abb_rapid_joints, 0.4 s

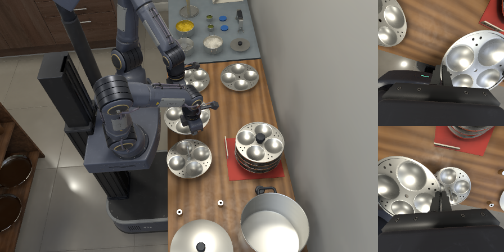R joints -14 12 2 125 -21 50 15, 333 -152 177, -1 6 -100, 27 -96 -6, 5. L joints -44 20 -4 126 -17 46 69, 284 31 177, 2 -6 -100, 26 -96 6, 5. Torso joints 546. Base. Camera 364 -916 1276, -4 58 -81, 100 -4 -7
T_ROB_R: MoveAbsJ [-13.6,11.9,2.1,124.7,-21.4,50.3,15.0], vmax, fine, tool0;
T_ROB_R: g_MoveTo 4.8;
T_ROB_L: MoveAbsJ [-44.4,19.6,-3.9,126.0,-16.7,46.0,68.6], vmax, fine, tool0;
T_ROB_L: g_MoveTo 4.7;
Set_torso [546.0];
Set_base [0.0,0.0,0.0];

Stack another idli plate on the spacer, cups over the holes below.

T_ROB_R: MoveAbsJ [-3.2,1.1,-5.7,126.9,-20.4,53.2,2.9], vmax, fine, tool0;
T_ROB_R: g_MoveTo 0.1;
T_ROB_L: MoveAbsJ [-49.5,30.7,1.1,112.8,-14.7,50.1,68.2], vmax, fine, tool0;
T_ROB_L: g_MoveTo 0.0;
Set_base [-0.2,-0.1,0.0];
